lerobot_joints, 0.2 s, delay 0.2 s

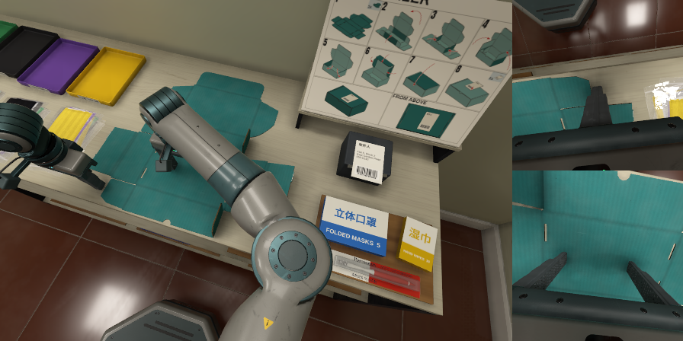R joints 93 14 -92 76 93 -89 62, 683 -26 15, 1 0 -100, -1 100 0, 127. L joints 103 43 -104 110 97 -81 66, 566 215 16, 0 0 -100, 0 100 0, 0. Torso joints 539. Base. Camera 446 -273 629, 42 12 -90, 29 -96 0
{"right_j1.pos": 92.9, "right_j2.pos": 13.6, "right_j3.pos": -91.9, "right_j4.pos": 75.7, "right_j5.pos": 92.6, "right_j6.pos": -89.3, "right_j7.pos": 61.7, "right_grip.pos": 100, "left_j1.pos": 102.9, "left_j2.pos": 42.6, "left_j3.pos": -104.4, "left_j4.pos": 110.3, "left_j5.pos": 97.0, "left_j6.pos": -81.4, "left_j7.pos": 66.2, "left_grip.pos": 0, "t1.pos": 539.1, "forward.pos": 0.0, "left.pos": 0.0, "turn_left.pos": 0.0}

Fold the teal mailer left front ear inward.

{"right_j1.pos": 91.6, "right_j2.pos": 13.7, "right_j3.pos": -92.5, "right_j4.pos": 75.7, "right_j5.pos": 91.8, "right_j6.pos": -88.2, "right_j7.pos": 61.6, "right_grip.pos": 100, "left_j1.pos": 104.4, "left_j2.pos": 41.4, "left_j3.pos": -103.4, "left_j4.pos": 109.6, "left_j5.pos": 99.4, "left_j6.pos": -81.8, "left_j7.pos": 66.7, "left_grip.pos": 0, "t1.pos": 536.9, "forward.pos": 0.0, "left.pos": -0.1, "turn_left.pos": 0.0}
